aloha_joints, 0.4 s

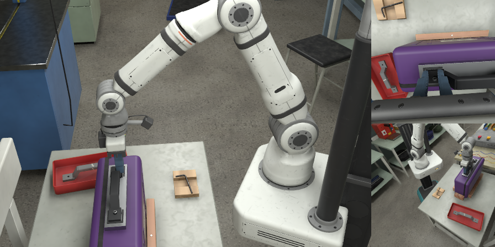R joints -31 21 110 0 49 1, 477 246 974, 0 0 -100, -49 87 0, 19. Torso joints 479. Base. Camera -68 1035 1793, 32 -74 -59, -92 -39 -2
[-0.533, 0.366, 1.913, 0.000, 0.862, 0.017, 0.17, 0.479, 0.000, 0.000, 0.000]

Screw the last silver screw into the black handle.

[-0.533, 0.366, 1.914, 0.002, 0.862, 0.014, 0.12, 0.479, 0.000, 0.000, -0.001]
